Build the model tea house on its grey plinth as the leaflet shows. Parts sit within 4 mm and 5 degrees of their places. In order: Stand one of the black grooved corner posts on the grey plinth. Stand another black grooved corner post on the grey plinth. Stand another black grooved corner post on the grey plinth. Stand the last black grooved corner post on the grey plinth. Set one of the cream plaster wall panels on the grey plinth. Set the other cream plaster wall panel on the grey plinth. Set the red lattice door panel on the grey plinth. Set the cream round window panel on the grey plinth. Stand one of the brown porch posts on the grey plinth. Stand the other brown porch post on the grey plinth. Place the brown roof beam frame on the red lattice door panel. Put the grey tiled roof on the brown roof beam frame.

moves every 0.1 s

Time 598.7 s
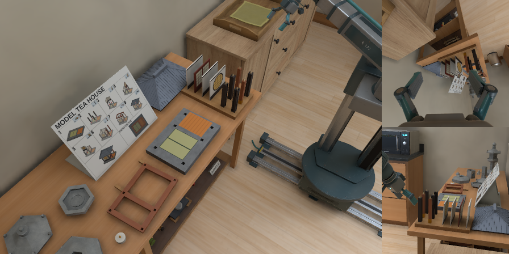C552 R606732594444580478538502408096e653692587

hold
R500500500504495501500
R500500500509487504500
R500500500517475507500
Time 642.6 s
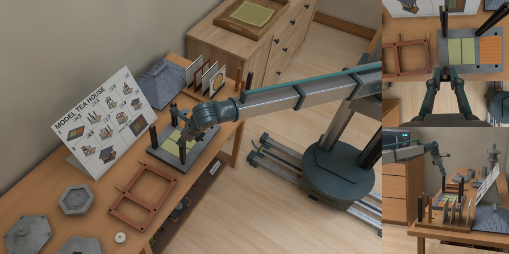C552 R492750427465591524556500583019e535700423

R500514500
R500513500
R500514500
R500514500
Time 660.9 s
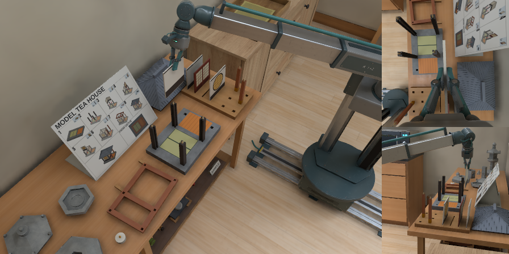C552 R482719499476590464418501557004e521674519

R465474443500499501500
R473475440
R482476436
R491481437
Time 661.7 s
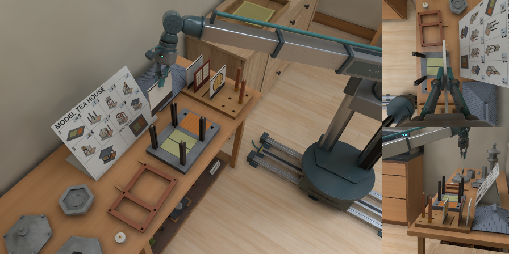C552 R472709465475590464417500556004e510664487

hold
hold
hold
hold
R499507501
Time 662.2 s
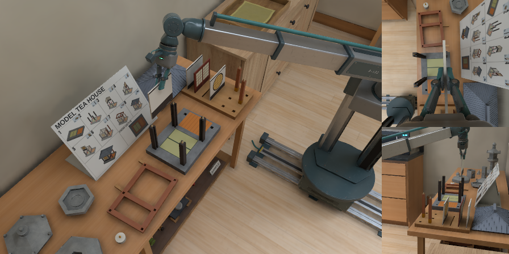C552 R472710464475590464417500556004e510666486

R499514501
R499520500
R500522500
R500520500
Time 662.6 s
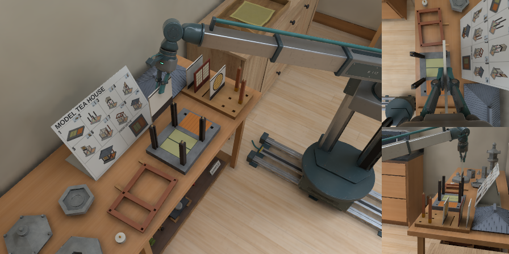C552 R472717464475590464417500556004e510670486

R500517500
R500514500
R500511500
R500508500
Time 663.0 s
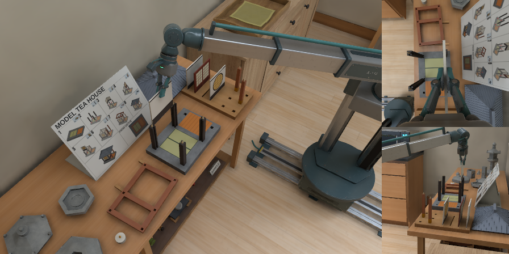C552 R472721464475590464417500556004e510675486

hold
hold
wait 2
R500503500
R500509500
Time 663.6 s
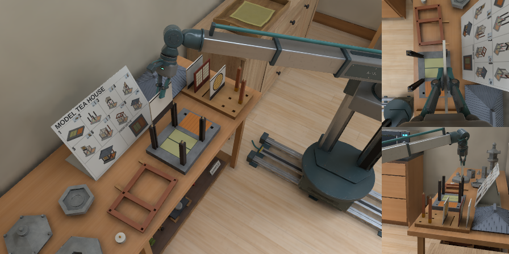C552 R472722464475590464417500556004e510676486

R500520500
R500529500
R501538500
R501543500
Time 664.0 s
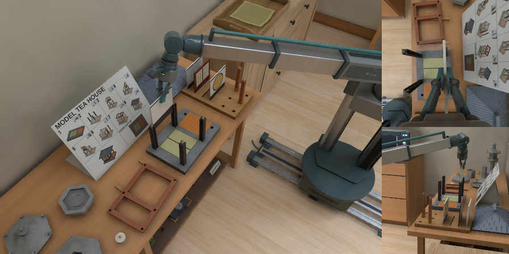C552 R472730464475590464417500556004e510684486

R500547500
R500547500
R500546500
R500542500
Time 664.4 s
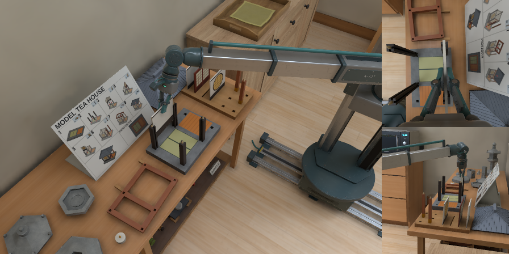C552 R472746464475590464417500556004e511697486

R500535500
R500526501
R500519501
R500512500
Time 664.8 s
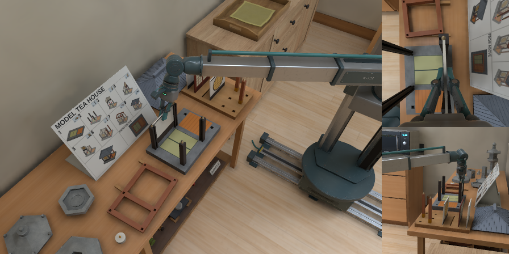C552 R472756464475590464417500556004e511707486

R501507500
hold
hold
R500502500
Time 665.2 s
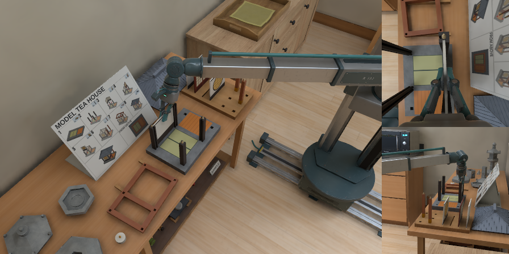C552 R472757464475590464417499556004e511708486

hold
hold
R500502500500500499524
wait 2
R500501500500500500500
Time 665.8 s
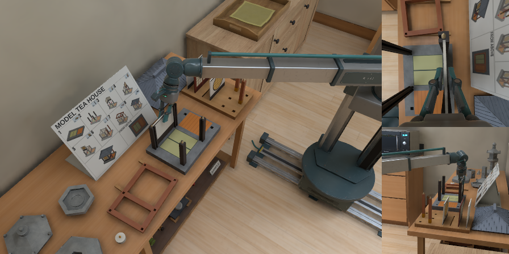C552 R472758464476590464417500556018e511708486

hold
hold
hold
hold
R500494500
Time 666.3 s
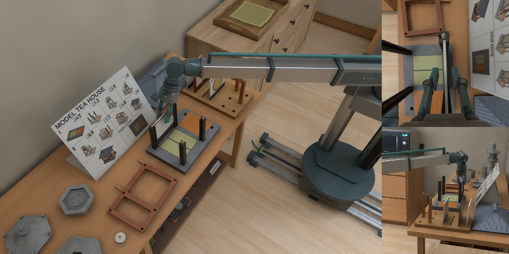C552 R472758464475590464417500556030e511708486

R500486501
R500472501
R502461504
R506458515
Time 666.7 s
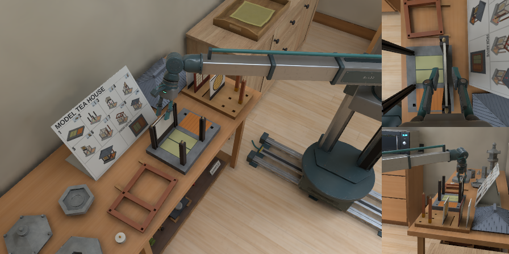C552 R472751464475590464417500556030e511702486

R511463529
R517475546
R521486558
R524497566499501500500
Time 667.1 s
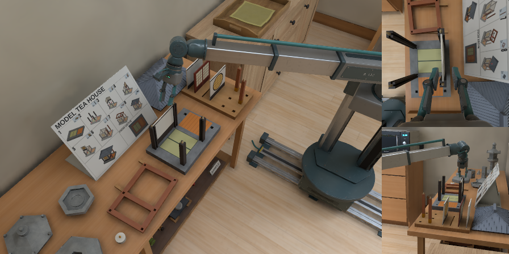C552 R477741477475590464417500556030e515693497

R525502569
R526506569
R526508569
R526509569500501500500
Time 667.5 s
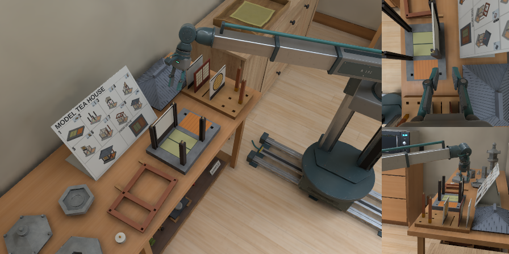C552 R485742499475589463418500557030e524694517

R526509569
R526509569
R525509569
R525509569500501500500
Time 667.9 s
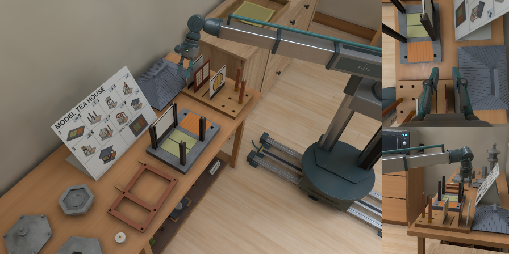C552 R494745522475589463418500557030e533697537

R525510569
R526510568
R525512566
R521517556
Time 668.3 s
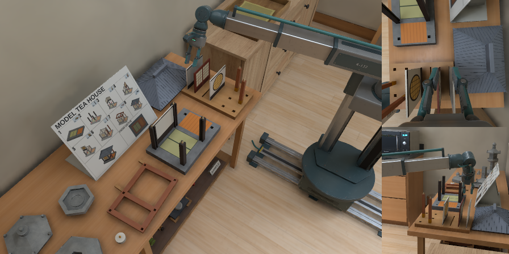C552 R503748544474589463418500558030e541700557

R516523544
R510530526500500500500
R505533513
R501531504
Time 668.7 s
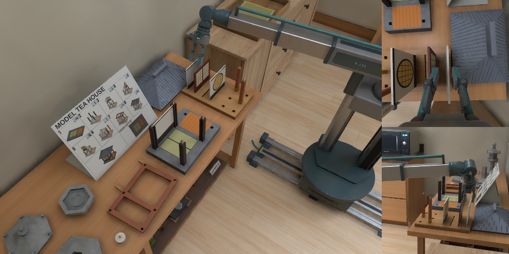C552 R507757556474589463418501558030e545708567

R500524501
R500516500
hold
hold
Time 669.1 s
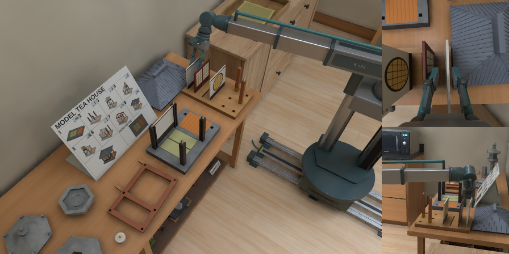C552 R507763556474589463418500558030e545714568

hold
hold
R500500500500500500470
hold
hold
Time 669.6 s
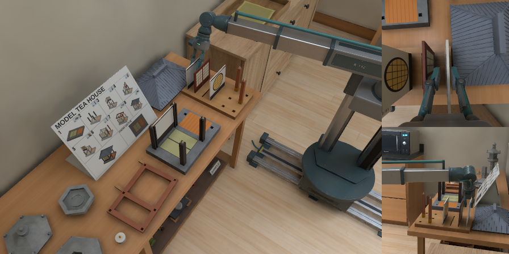C552 R507763556474589463418500558019e545714567

hold
hold
hold
hold
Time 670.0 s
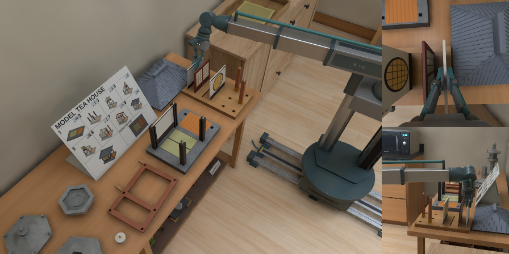C552 R507763556474589463418500558004e545714568

hold
R500496500
R500490500
R500481500
R500472500
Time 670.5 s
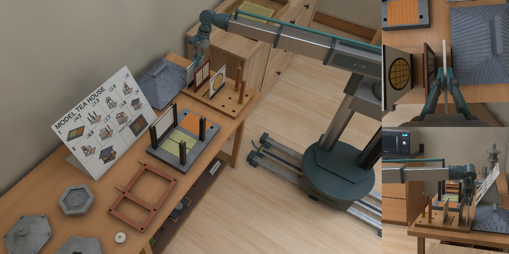C552 R507760556474589463419500558004e545712568

R500460499500501500500
R499447498500503500500
R496437496500508500500
R492432492500513500500
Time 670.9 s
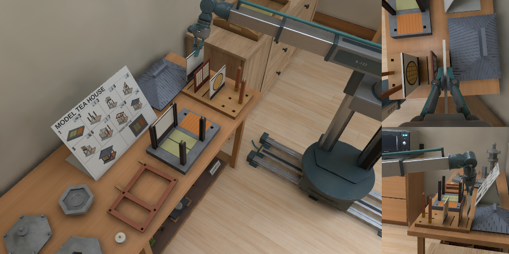C552 R507743555472589464421500562004e545698567

R485433484500518500500
R478437475500521501500
R470449465500523501500
R463463456500523501500
